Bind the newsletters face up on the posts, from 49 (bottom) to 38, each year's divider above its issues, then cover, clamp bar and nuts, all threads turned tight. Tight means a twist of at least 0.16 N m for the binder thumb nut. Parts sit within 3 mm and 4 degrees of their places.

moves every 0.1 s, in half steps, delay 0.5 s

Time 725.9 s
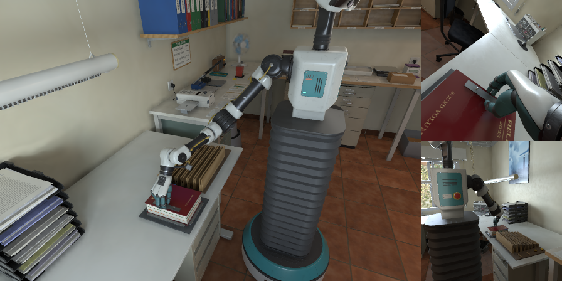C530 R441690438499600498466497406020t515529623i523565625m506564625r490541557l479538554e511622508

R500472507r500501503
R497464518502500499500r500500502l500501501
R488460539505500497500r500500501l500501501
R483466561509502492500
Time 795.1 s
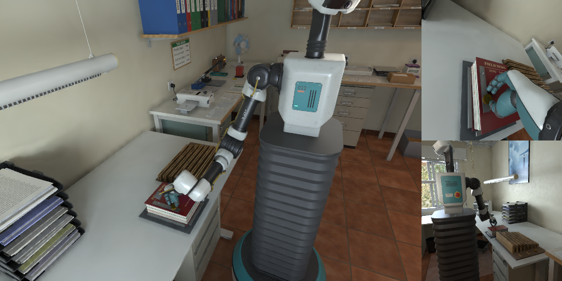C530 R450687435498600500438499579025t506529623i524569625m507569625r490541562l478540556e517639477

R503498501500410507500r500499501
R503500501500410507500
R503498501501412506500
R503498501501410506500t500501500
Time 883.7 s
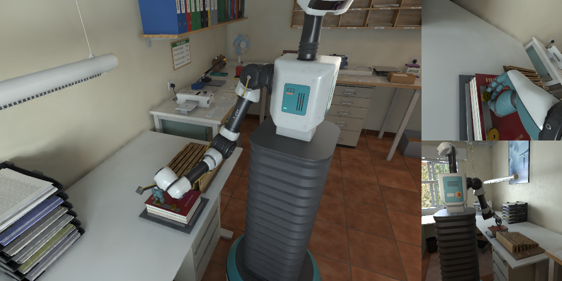C530 R433689443501600500454500589004t508537621i524561625m505551621r490543556l478542551e506637473

Rt512514494i497486495m499488495
Rt512515494
Rm500487494
R491492489t511509497i498491496m500492496r500500501l501499501
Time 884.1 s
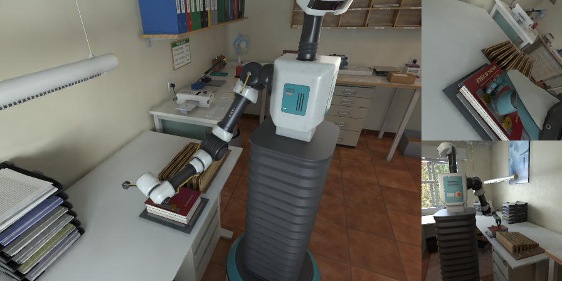C530 R433689443501600501508499600000t505545619i524558624m506555623r490543556l478542551e497629461

R491492489499498503500t508494502i499502499m500504500r500497503l501497503
R491492489499494503500t507481504i500511500m499513501r500498506l501498507
R492492491499488503500t507478505i500512501m500514501r500498508l500499505
R492492491498476504500t509473506i500511501l500499503
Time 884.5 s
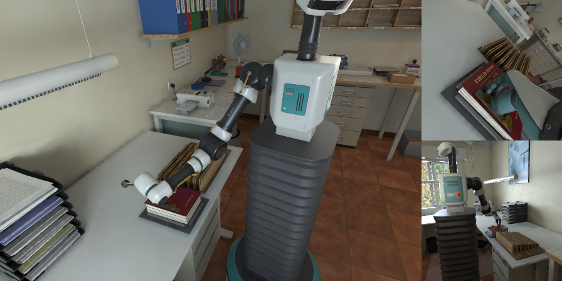C530 R433689443501600501513499599000t505546619i524557625m506554624r490543556l478542551e496628460

R493492488499462505500t512471506i500504500r500500504l500500502
R495494484499442505500t514469506
R496494481499424505500t516468505l500500502
R496498481499412505500t517467504
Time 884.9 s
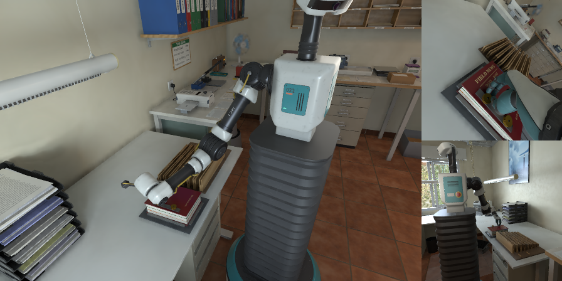C530 R433689443501600501510499599003t505545618i524563625m506563624r490540561l479540556e496628460

R498500489504408507500t516480501
R503500498504406507500t499507500
R505496501502406508500t493516500
R505496504501408506500
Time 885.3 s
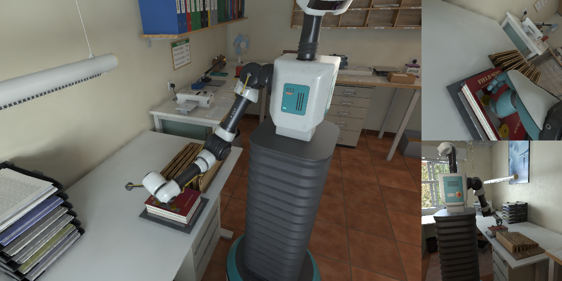C530 R432688444499600502481498598019t506536620i524570625m507570625r490540566l478540558e501633465

R504496502501406506500t496508499
R503496501501406506500t498503500
R503498498501408506500t499502500
R503498498503408505500
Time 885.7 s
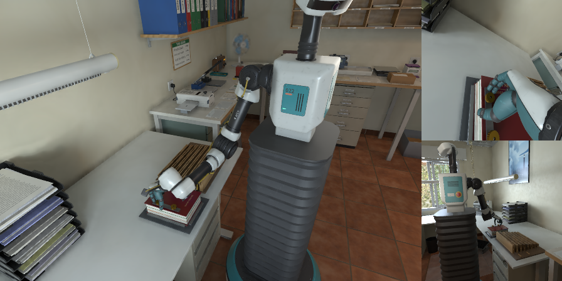C530 R431688441495600500427496569043t521512625i524570625m507570625r490540566l478539559e510639478

R502498499503406505500
R502498499501406506500
R502498499500408504500
R502496499500422504500
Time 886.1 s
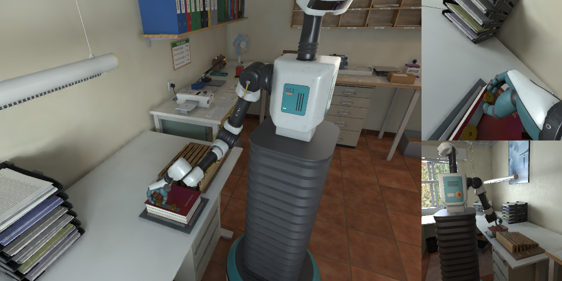C530 R432688442492600497401492513032t515523624i524570625m507570625r490540566l478539559e514639498

R500496500500444504500
R500496500499470503500
R502496499500488500500
hold
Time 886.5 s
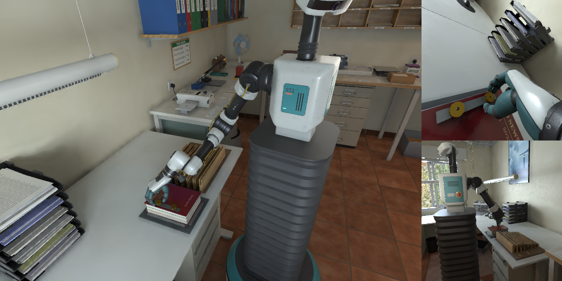C530 R432689442491599494412489453031t515524624i524570625m507570625r490540566l478539559e509631516

R501498497
hold
hold
hold
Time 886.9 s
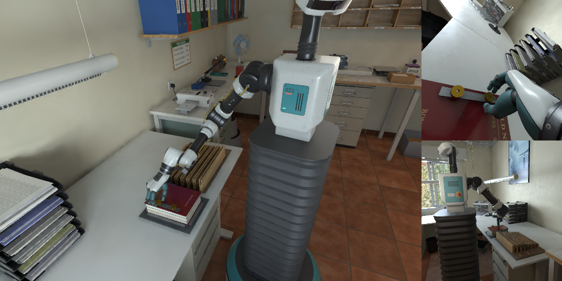C530 R432688442491599491433488427031t515524624i524570625m507570625r490540566l478539559e502623523

hold
R499498498
R499500498
hold
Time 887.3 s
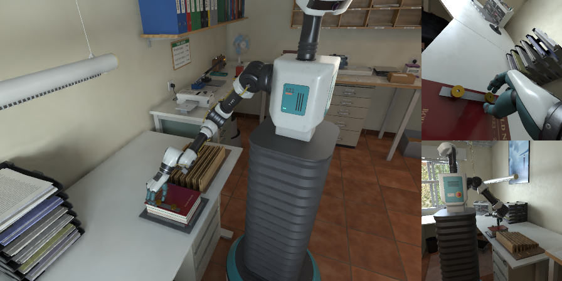C530 R432688442492599491433488427031t515524624i524570625m507570625r490540566l478539559e502623523

R501500497
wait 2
Rt500505500i500496500m500495500
hold
Rm500495500
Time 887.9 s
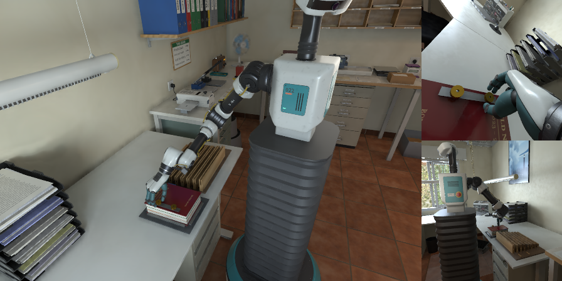C530 R431689442492599491433488427031t515524624i524570625m507570625r490540566l478539559e502623523

Rt500499500i500496500m500495500
Rm500495500
Ri500496500m500498500
Ri500496501m500501500
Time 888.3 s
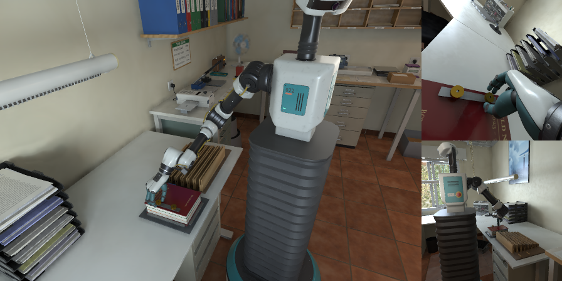C530 R431689442492599491433488427027t515526624i524568625m507567625r490540566l478539559e502624523

hold
Rt500502500i499500500m500499500
Rt501512498i499496498m499494498r500500499l501500499
Rt502518496i498493497m499491497r500500497l501500497
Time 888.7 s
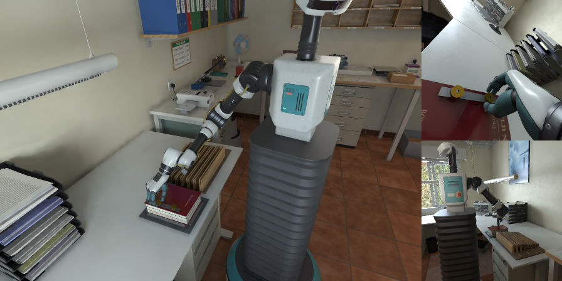C530 R431689442492599491433488427023t515525625i524563625m507562626r490540566l478539559e502624523

Rt501515496
Rt501517495i499492497m500492497r500500497l501500497
Rt502519494i499490497m500491496r500500497l501501498
Rl501501498
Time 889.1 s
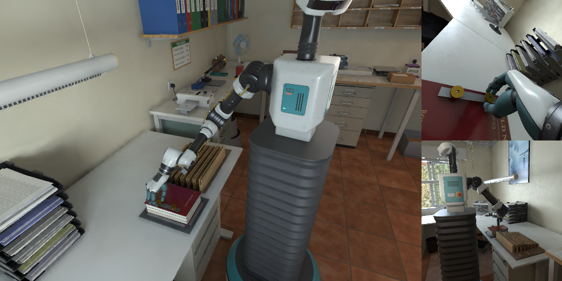C530 R431689442492599491433488427022t515525625i524562626m507563626r490540566l478539559e502624523

Rt502519494r500500497l500500498
Rl500500498
Ri498490496r500501497l500500498
hold
Rr500501498l500501498
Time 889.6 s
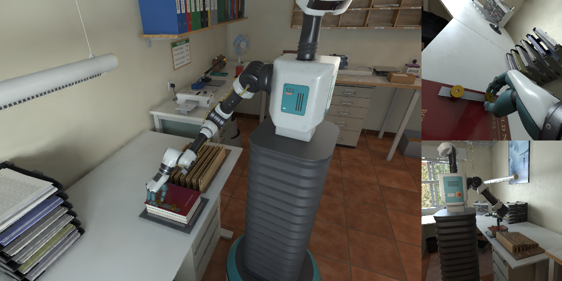C530 R431689442492599491433488427018t515528624i524561625m507561625r490540561l479540555e502624523

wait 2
R501494497t502520494m499490496r499501499l500501499
hold
Rt502521493m499490495r500501499
Rr500502499
hold
Rt502519494i498491497m500492497
Rt501510498i499495499m500496499r500499500
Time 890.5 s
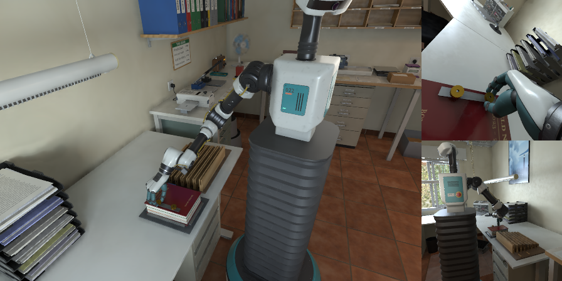C530 R431689442492599491433488427018t515528624i524561625m506561625r490541557l478541551e502624523

Rt501500500i500499500m500500501
Rt500498500i500502500m500502500
Rt500497499i500504499m500504499
Rt500496500i500508500m500508499r500499502l500499501
Rr500499504l500499503
Rt500499500l501497504
Rt500501500i499501500r500499506l501498506
Rm501501501l500499503
R503498498r500499504l500500502
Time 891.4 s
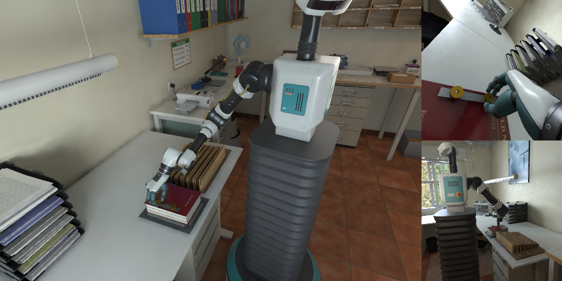C530 R431689441492599491433488427024t515524624i524563625m506563625r490542556l478542550e502623523

Rt500501500r500500502l500500502
R505498497r500500502
Rr500500502
Rl501500502
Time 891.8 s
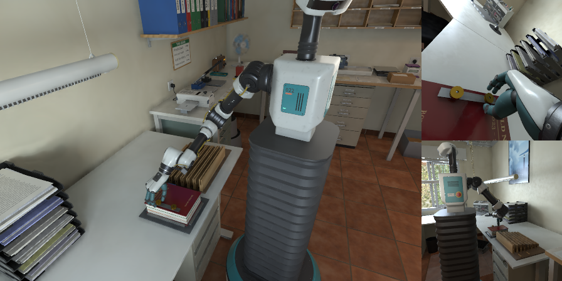C530 R431689441492599491433488427032t515522624i524570625m506570625r490541561l479539555e502623523

hold
hold
Rt500505500i500495500m500494499
hold
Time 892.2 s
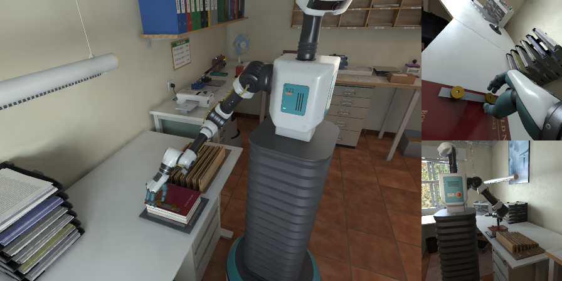C530 R432689441492599491433488427032t515523624i523570625m507570626r490540565l478539558e502624523

Rt500505500i500495500m500494500
Rt500499500i500495500m500495500
Rt500499500i500495500m500495500
Ri500495500m500500499
Ri500495500m500501500
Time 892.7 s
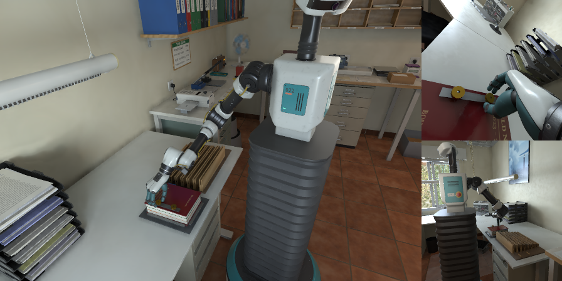C530 R432689441492599491433488427027t515526624i523567625m507567625r490540566l479539560e502624523

R502498499t501508498i500498499m500496499l500500499
Rt502518495i499494497m499491497r500500497l500500498
Rt501518495i499493497m499491497l501500497
Rt501519495i498492497m499491496r500500497
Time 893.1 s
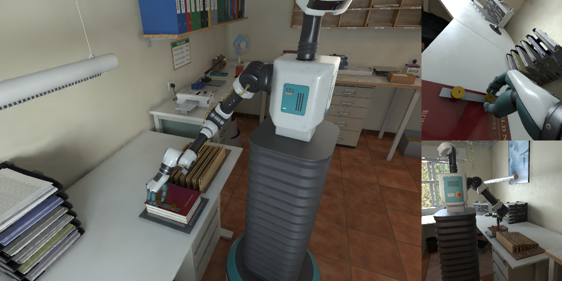C530 R432689441492599491433488427022t515525625i524562626m507563626r490540566l479539560e502624523

Rt501519494i498492497m500490496r500500497l501501497
Rr500500497
Rt501522493i498490497m500488495r500500497l500500498
Rt501519494i499492497m499490495r500500497l500500498
Rt501520494i499491497m499489495l500500498
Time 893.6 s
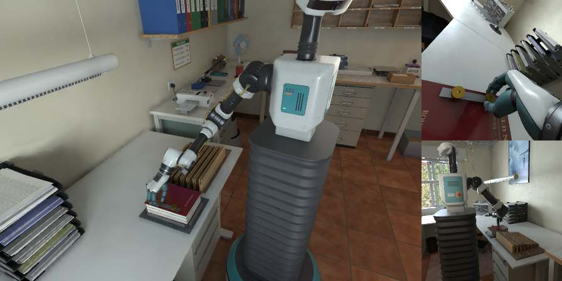C530 R432689441492599491433488427018t515528624i524560625m506562625r490540564l479539558e502624523

Rt501523492i498490496m499488494r500501497l500501498
Rt502527490i498488496m499486494l500501498
R501496497500504500500
R501496497500508500500r499501499l500501499
R499496498500514500500
R499496498498518501500
R499496498499520503500r500502499
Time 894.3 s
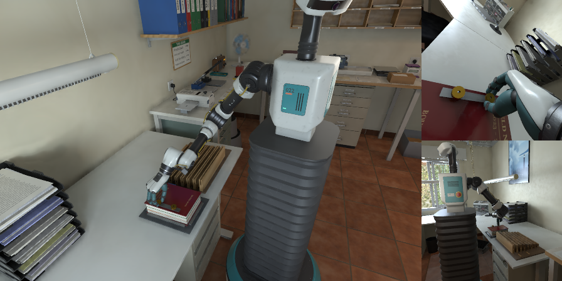C530 R432689441492599491433488427017t515528624i524559625m506562625r491540558l479540553e502624523

R499496498501520502500
R499496498500520500500
R499496498500518500500
R499496498501516502500
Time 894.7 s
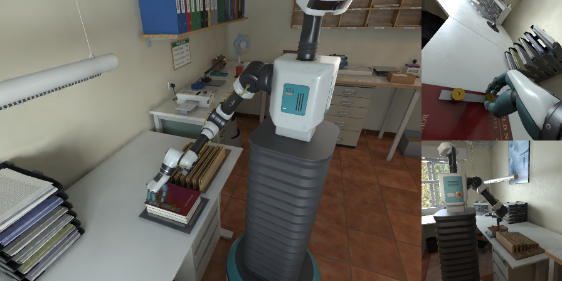C530 R432689441492599492428488431016t515529624i524558625m505562625r490541557l478541551e503625522

R499496498501514502500
R499496498500514500500t507526491m500485493l500501500
R499496498500514500500
R499496498500514500500
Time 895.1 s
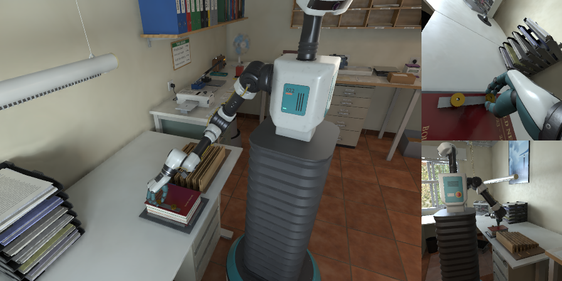C530 R432689441491599492420488441016t513529624i525558625m505562625r490543556l478541551e506627520

R499496498501514502500
R499496498501514502500t509527490
R499496498501516502500
R499496498500516500500
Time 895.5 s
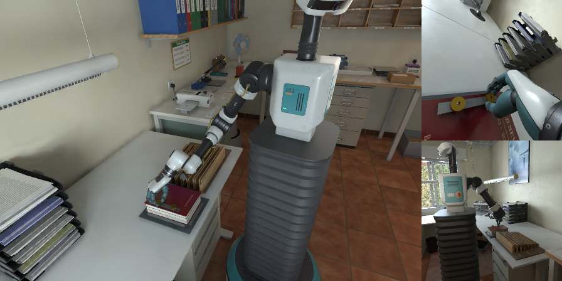C530 R432689441490599493415488449016t512529624i525557625m505562625r490543556l478542551e508630518

R499496498500516500500
R499496498500514500500t510527490i496489495
R499496498500514500500
R499496498500514500500
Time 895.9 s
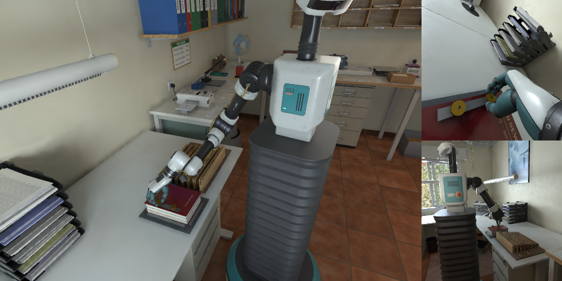C530 R432689441489599494411488456016t511529624i525557625m505562625r490543556l478542551e510631516

R499496498501516502500t512527490
R499496498501516502500
R499496498500516500500
R499496498500514500500t514528490
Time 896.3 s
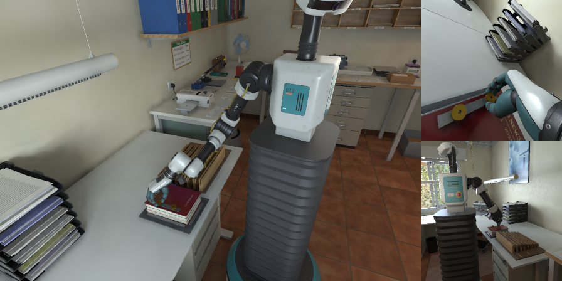C530 R432689441489599495407488465016t511529624i524558625m505562625r490543556l478542551e511633514

R499496498500514500500
R501496497501516502500
R501496497501516502500
R501496497500516500500t515528489m500485492
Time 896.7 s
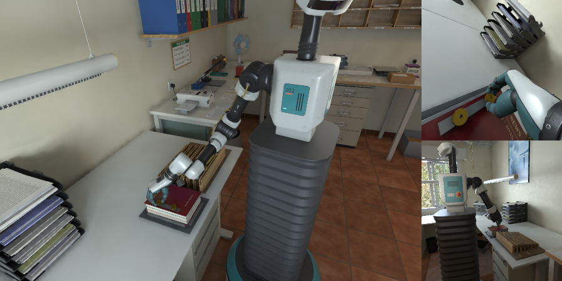C530 R432689441488599497404488474016t510529624i523558625m505562625r490543556l478542551e513635511

R500498500500516500500
R500496500500516500500
R500496500500516500500
R500496500498516501500t516529489m499484492
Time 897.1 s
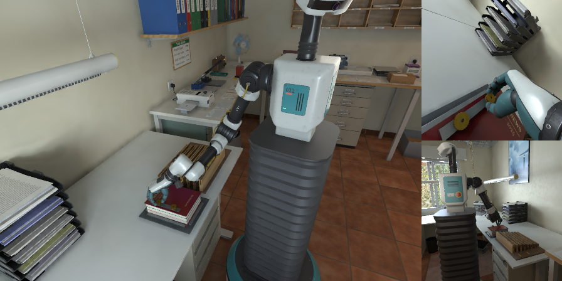C530 R432689441488599498402488482017t511528624i523558625m505562625r490543556l478542551e514636508

R502496499498516501500
R502496499499516503500t519529489
R502496499500516500500
hold
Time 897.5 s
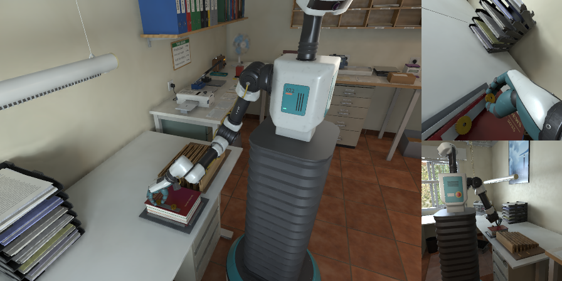C530 R432689441488599500401488491017t510528624i523558625m506563625r490543556l478542551e515637505

R501496497498506501500
Ri497485494
Rt518530488m500488494
hold
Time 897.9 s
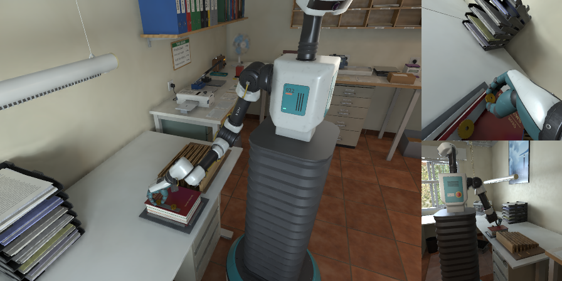C530 R431689441488599500401488500017t508528624i523558624m506563625r490543556l478542551e515639502

Rt510515496i499492497m500494497
Rt500501500i501500500m499500500
Rt500498500i500502500m499502500
Rt501496500i500504500m500504500
Rt503491500i500511500m500510500r500499502l500499501
R502498496t505484500i500518500m500519500r500497503l501498505
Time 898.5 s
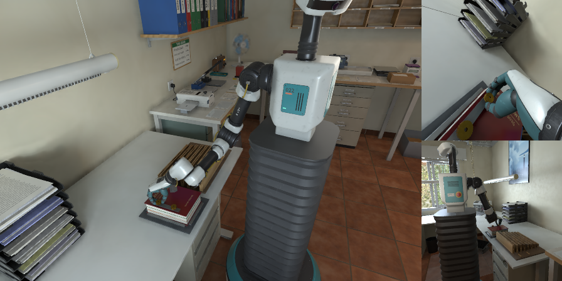C530 R431689442488599501401488503018t511528624i523560625m506560624r490543556l478542551e515639501

Rt507484499m500516500r500499505l500499503
Rt507488499i500508500m501508500r500499503l501498505
Rt506494499r500500502l500499504
Rt505498500r500500502
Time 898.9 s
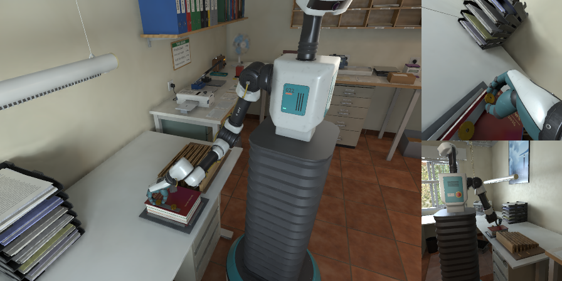C530 R431689441488599501401488503025t509524624i523564625m506564625r490543556l478542551e516639500

Rt505501501r500500502
Rt505503501r500500502l501500501
Rt504504501r500500502l501500501
Rt504505501r500500502
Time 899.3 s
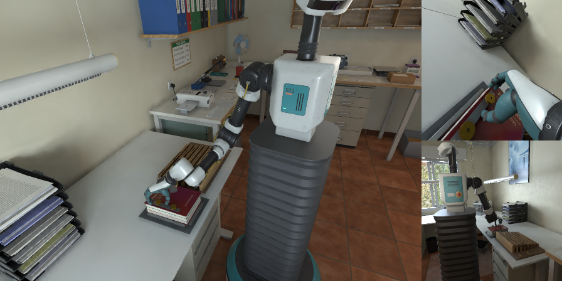C530 R431689441488599500401488503058t514507623i523580625m506581625r490541561l478540556e516639500

Rt504506501r500500502
Rt504507501
Rt504507500r500499501
Rt504508500
Rt504508500r500500501
Rt504508500
Rt504509500
R498496497
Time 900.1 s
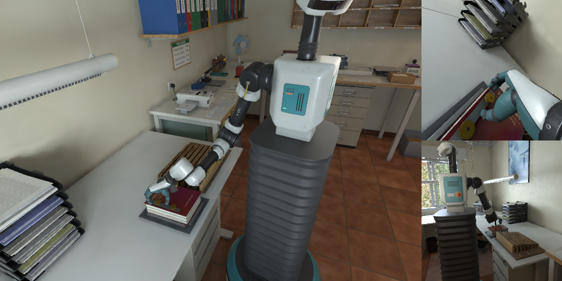C530 R432688441488599500401488503055t515510625i523580625m507580625r490540566l479539559e516639500

R498490497500500500500
R496482498501494497500t505508499
R495472499500486493500
R495464499501476490500t501501500
R498450492501466486500t497496500
R502438483501458486500t496495500
R508422470500456488500t497496500
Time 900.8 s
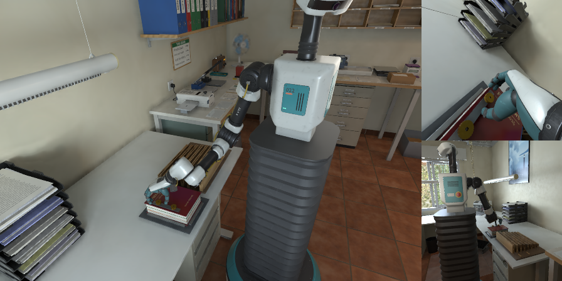C530 R432688441489599501401489503051t515514625i523580625m507580625r490540566l479539559e515639501

R516410456500456493500
R520406451501460497500
R525414455502464499500
R523434468500472500500
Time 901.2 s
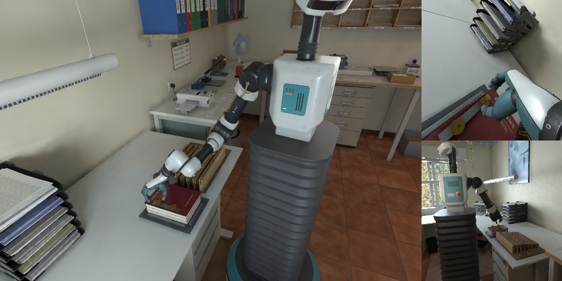C530 R431680440496600500401496485049t517516624i523580625m507580625r490540566l479539559e509635507

R519450477500478500500
R511470487500486500500
hold
R502496496
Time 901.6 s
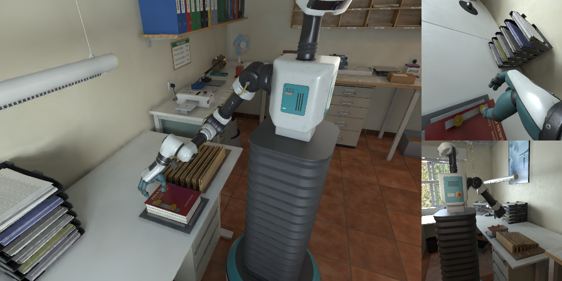C530 R434664433500600500409500457051t515514624i523580625m507580625r490540566l479539559e499628511

hold
hold
hold
hold
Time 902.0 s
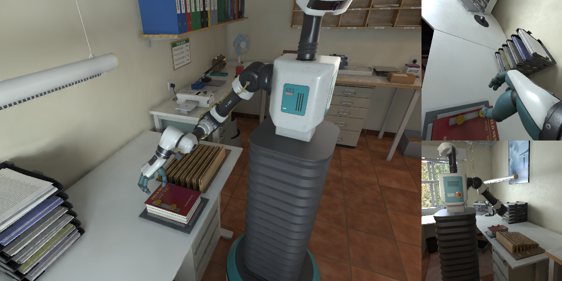C530 R437656429500600500416500446052t515514624i523580625m507580625r490540566l479539559e494624512

hold
hold
hold
hold
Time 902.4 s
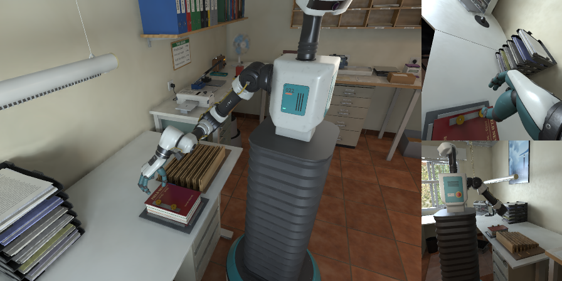C530 R437656429500600500416500446052t515514624i523580625m507580625r490540566l479539559e494624512

hold
hold
hold
hold
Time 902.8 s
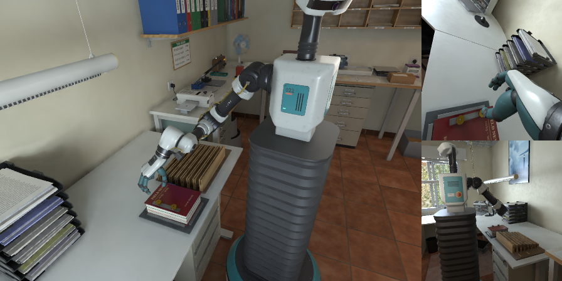C530 R437656429500600500416500446052t515514624i523580625m507580625r490540566l479539559e494624512

hold
hold
hold
hold
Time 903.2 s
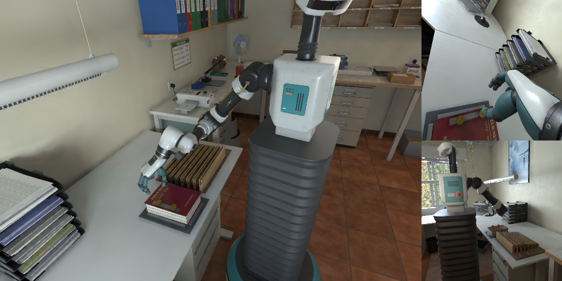C530 R437656429500600500416500446052t515514624i523580625m507580625r490540566l479539559e494624512

done
